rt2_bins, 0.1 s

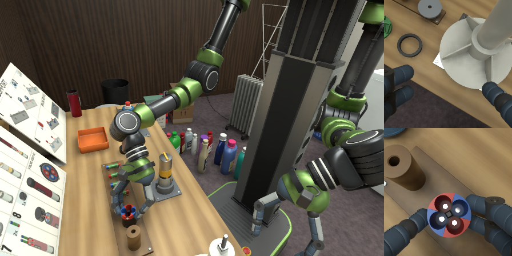R 659 -40 50, 45 26 -85, 50 -87 0, 34, tips 0 -26 145, 12 26 147, -12 26 147. L 511 290 170, 52 8 -85, 16 -99 0, 69, tips 0 44 146, 12 -43 147, -12 -43 147. Base. Camera 826 335 573, -61 -60 -52, -74 67 8

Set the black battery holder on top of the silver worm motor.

0 128 128 131 128 128 128 218 128 128 128 128 128 128 128 128 128 128 128 128 128 128 128 114 128 128 128 128 128 128 128 128 128 128 128 128
